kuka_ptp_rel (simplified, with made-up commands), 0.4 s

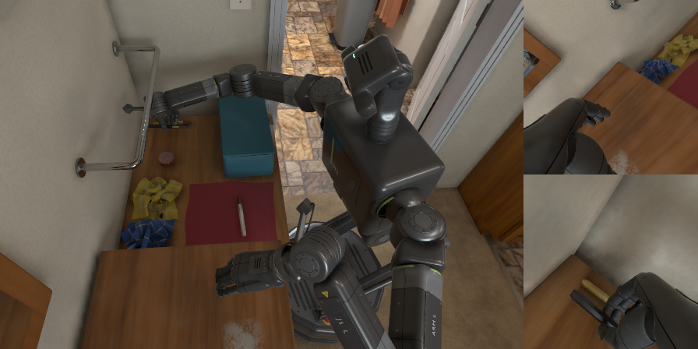R joints 68 55 -60 65 38 -98 106, 527 -575 54, 0 0 -100, -21 -98 0, 11, tips 16 34 124, 20 60 125, 4 59 125, -13 57 122, -28 57 109. L joints 88 58 -45 127 83 -94 39, 419 200 317, 0 0 -100, -91 42 0, 96, tips 15 12 123, 21 -106 124, 4 -106 125, -13 -107 122, -28 -104 102. Torso joints 196. Base. Camera 503 442 1021, -21 -56 -80, -95 31 3

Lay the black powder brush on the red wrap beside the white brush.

R: PTP_REL {A1 -3.56, A2 1.34, A3 1.03, A4 15.35, A5 0.73, A6 -6.88, A7 6.71}
R: GRIP(0.0)
